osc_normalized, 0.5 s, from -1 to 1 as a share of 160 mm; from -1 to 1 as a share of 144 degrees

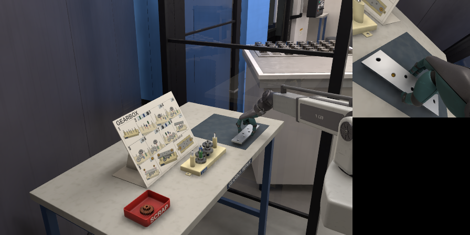R 626 -463 27, 0 0 -100, 100 1 0, 50, tips 15 13 122, 24 78 123, 6 79 123, -8 29 70, -16 30 60. Base. Camera 22 999 778, 53 -75 -39, -82 -57 -3

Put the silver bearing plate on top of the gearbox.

[0.004, 0.000, 0.143, 0.000, 0.000, 0.000, 0.23, 0.000, 0.000, 0.000, 0.000, 0.000, 0.000, 0.000, 0.000, 0.000, 0.001, 0.002, -0.023, 0.000, 0.004, -0.006, 0.000, 0.000, 0.000]
